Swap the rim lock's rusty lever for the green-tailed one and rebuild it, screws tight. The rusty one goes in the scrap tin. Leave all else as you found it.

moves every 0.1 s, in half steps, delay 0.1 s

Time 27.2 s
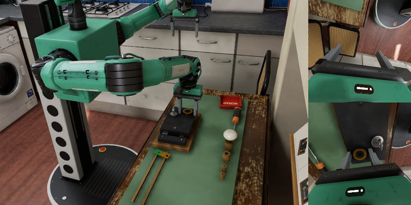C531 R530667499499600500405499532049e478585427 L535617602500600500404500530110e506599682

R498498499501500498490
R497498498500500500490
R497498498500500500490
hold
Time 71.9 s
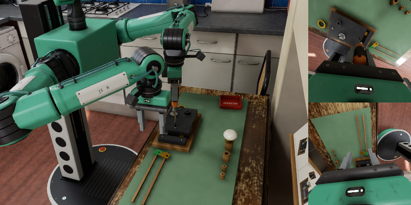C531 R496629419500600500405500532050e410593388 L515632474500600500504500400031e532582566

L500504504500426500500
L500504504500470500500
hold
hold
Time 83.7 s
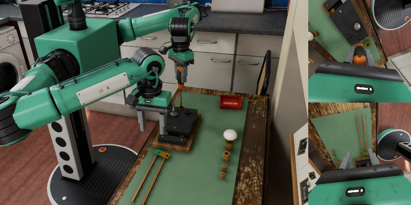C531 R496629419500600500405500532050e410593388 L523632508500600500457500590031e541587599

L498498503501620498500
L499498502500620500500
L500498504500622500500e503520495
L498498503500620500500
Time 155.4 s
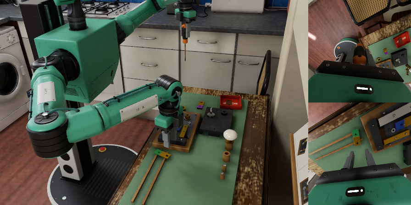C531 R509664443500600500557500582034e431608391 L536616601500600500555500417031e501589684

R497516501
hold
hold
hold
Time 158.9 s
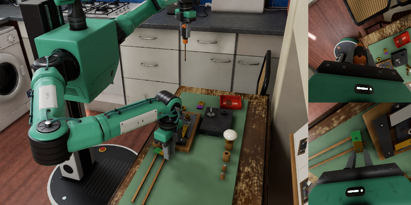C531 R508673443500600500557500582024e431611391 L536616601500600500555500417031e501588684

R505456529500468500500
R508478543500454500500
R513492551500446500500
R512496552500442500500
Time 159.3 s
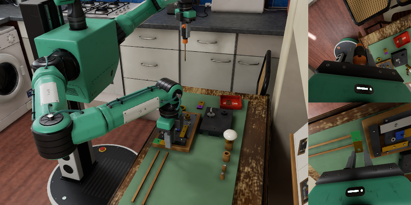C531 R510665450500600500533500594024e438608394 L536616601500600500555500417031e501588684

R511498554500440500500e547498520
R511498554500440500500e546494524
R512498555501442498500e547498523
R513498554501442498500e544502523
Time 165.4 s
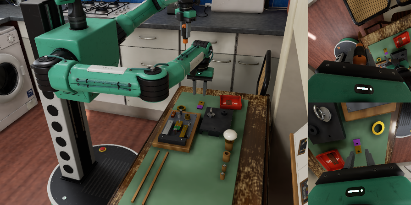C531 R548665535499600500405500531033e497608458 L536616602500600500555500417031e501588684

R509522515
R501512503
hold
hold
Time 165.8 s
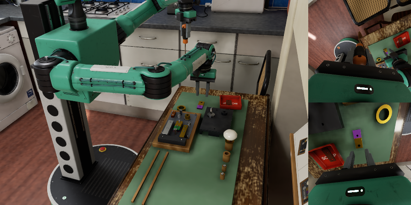C531 R552669541500600500405500531033e498610464 L536616601500600500555500417031e501588684

hold
hold
hold
R498498496
hold
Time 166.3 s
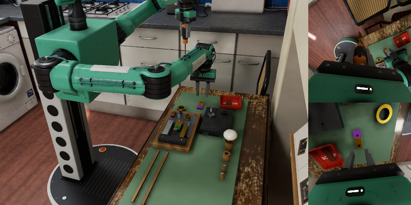C531 R552669541500600500405500531033e498610464 L536616602500600500555500417031e501588684

hold
hold
R497506501500502500500
R497516501
R497530501502502501500
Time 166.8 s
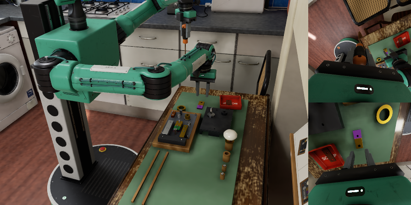C531 R552670540500600500405500531033e498611464 L536616602500600500555500417031e501588684

R497540501503504499500
R498534499
R498522499500500500500
hold
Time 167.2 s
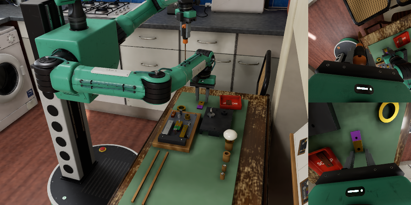C531 R552678541500600501406500533033e498616464 L536616602500600500555500417031e501588684

hold
hold
R497498498500500500467
hold
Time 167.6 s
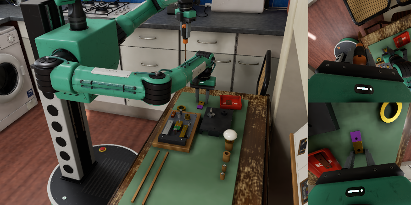C531 R552679541500600501406499533033e498616465 L536616602500600500555500417031e501588684

hold
hold
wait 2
R498484499
R497468498
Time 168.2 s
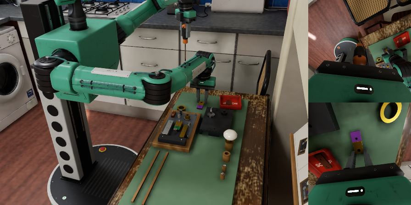C531 R552679541499600500406499533024e498616464 L536616602500600500555500417031e501588684

R493448493e500468493
R487438483
R475444461
R460464439500500500500
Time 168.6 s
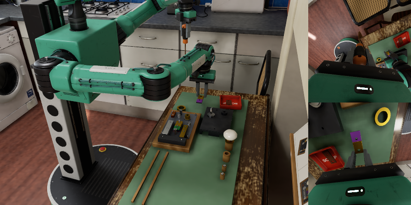C531 R550668538500600501406500533024e498610462 L536616602500600500555500417031e501589683

R452484422
R446496414500498500500e464496411
R443500410
R443498410
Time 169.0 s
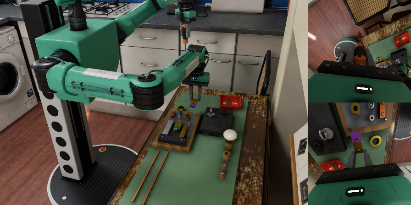C531 R538665519501600501405500532024e489608440 L536616601500600500555500417031e501588684

R445500411
R444500413
R445500415499498502500e443498426
R450498421e443494433
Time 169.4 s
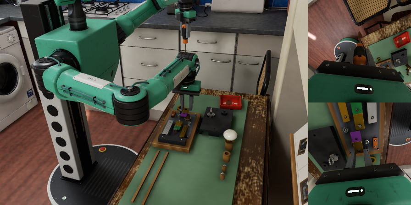C531 R528665503500600501405500532024e480609426 L536616602500600500555500417031e501588684

R462498440e454494449
R476500463e472502470
R489498484
hold
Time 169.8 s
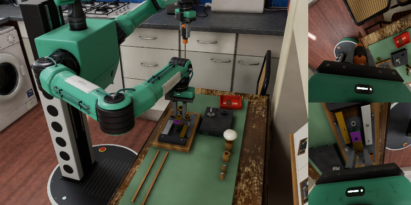C531 R521665492500600501405499531024e470608414 L536616602500600500555500417031e501588684

hold
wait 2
R498500499
R498504499
R498508499498500499500
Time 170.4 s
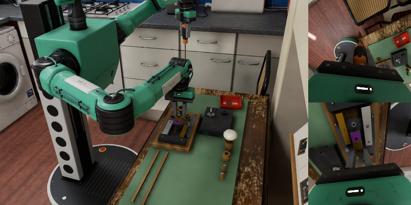C531 R522666492500600501405499531024e470608414 L536616602500600500555500417031e501588684

R498508499
R498508499
R498508499
R498508499
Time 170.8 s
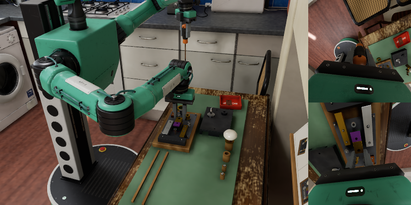C531 R522668492500600500405500531024e470609415 L536616602500600500555500417031e501588684

R498508499
R498506499
R498506499
R498506499
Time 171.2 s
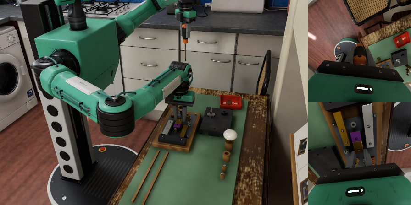C531 R522670492500600500405500531024e470610415 L536616602500600500555500417031e501588684

R498506499
hold
R498498499
hold
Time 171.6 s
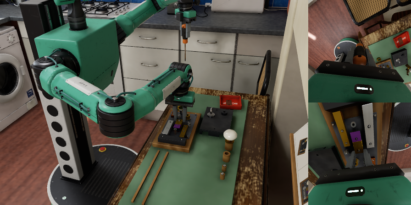C531 R522670492500600500405500531024e470611415 L536616602500600500555500417031e501588684

hold
hold
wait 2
R497498498501500498510
R497498498501500498508
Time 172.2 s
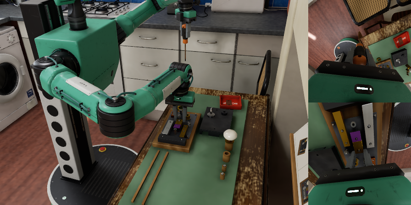C531 R522670492500600500405500531025e470611415 L536616602500600500555500417031e501588684

hold
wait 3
R498488499
R498474499
R503454502500496500500
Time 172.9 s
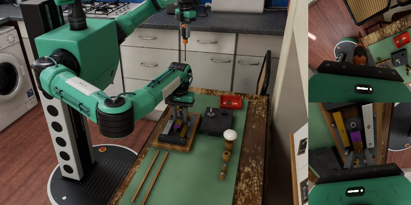C531 R522669492500600500405500531032e470610414 L536616602500600500555500417031e501588684

R512444503500490500500
R532452509500476500500
R551470513500462500500
R566486516500452500500
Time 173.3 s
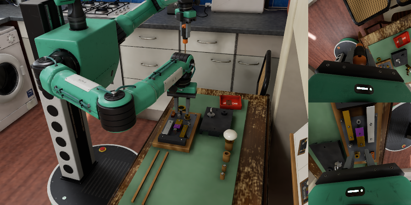C531 R527659493500600500402500519032e474606418 L536616602500600500555500417031e501588684

R572496517500448500508
R576500518500446500500e542496553
R576500518499446497500
R576498518499444497500
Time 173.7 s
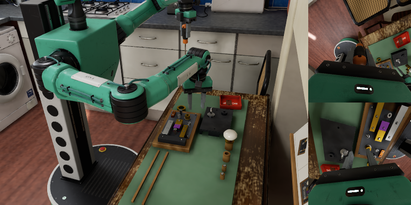C531 R541659496499600500401499486040e480605426 L536616602500600500555500417031e501588684

R576498518501446498500
R576498518501446498500
R575500519499446497500
R565508517498452499500
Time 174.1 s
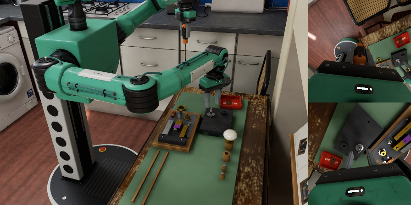C531 R558658500499600501414500448040e488606438 L536616602500600500555500417031e501588684

R554514513498462499500
R532518506501476498500
R513516501501488498500
R503508499e505502510
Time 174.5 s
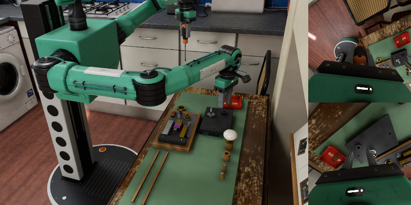C531 R569661503499600500432499426040e494608449 L536616602500600500555500417031e501588684

R500502500e500494504
Re501500503
hold
hold
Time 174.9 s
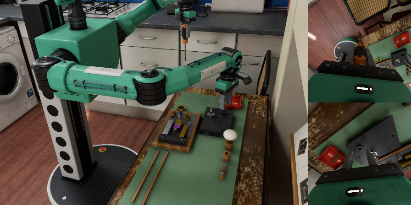C531 R570663503499600500434500425040e494608450 L536616602500600500555500417031e501588684

R497508498
R497518498
R497532498501498498500
R498538499
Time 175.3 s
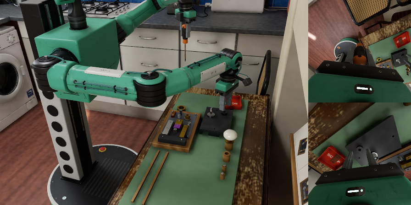C531 R570666503499600500434500425040e494610449 L536616602500600500555500417031e501588684

R498534499
R497522501
R497508501
hold
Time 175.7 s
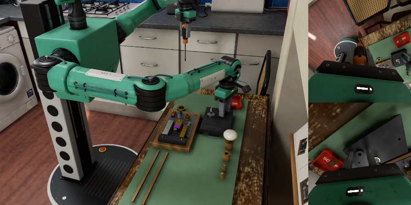C531 R570672503500600500434500424040e494613449 L536616602500600500555500417031e501588684

R497498498
R497498498498500499460
hold
hold
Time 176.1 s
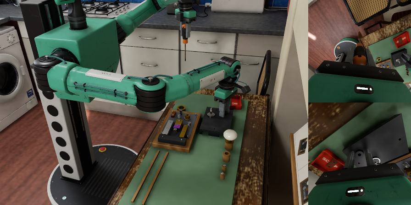C531 R570672503500600500434500424023e494613449 L536616602500600500555500417031e501588684

R498498499
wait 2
R498484499
R497468498
R490442496e500466496
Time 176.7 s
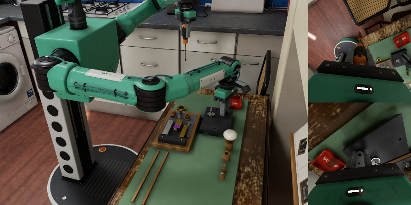C531 R570670503501600500434500424023e493612449 L536617602500600500555500417031e501588684

R481424497
R456434496
R430458491
R410478485
